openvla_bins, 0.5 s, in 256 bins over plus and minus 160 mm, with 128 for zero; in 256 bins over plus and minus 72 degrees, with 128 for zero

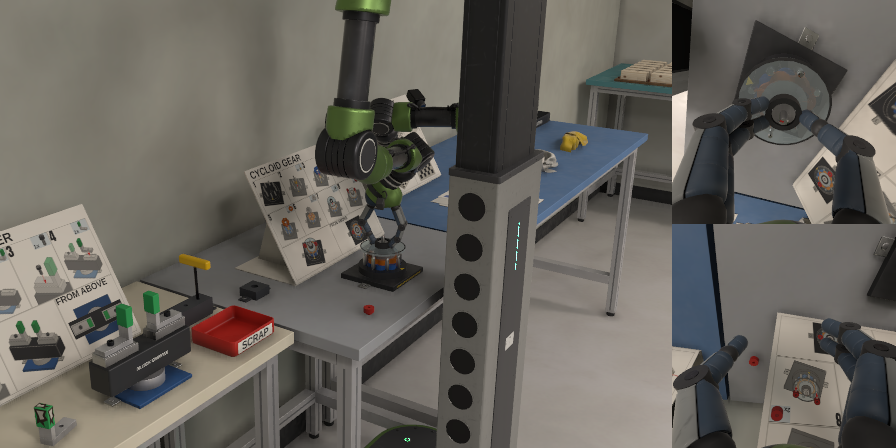R 138 -88 2336, -1 94 34, -32 32 -89, 81, tips 0 -50 145, 12 49 147, -12 48 147. L 115 38 2104, 0 95 32, -97 -8 24, 31, tips 0 25 145, 12 -24 147, -12 -22 146. Base. Camera 856, 0 -94 -35

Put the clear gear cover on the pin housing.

128 128 128 128 128 128 164 128 128 128 128 128 128 128 128 128 128 132 129 128 128 128 34 128 128 128 128 129 127 128 128 128 128 128 128
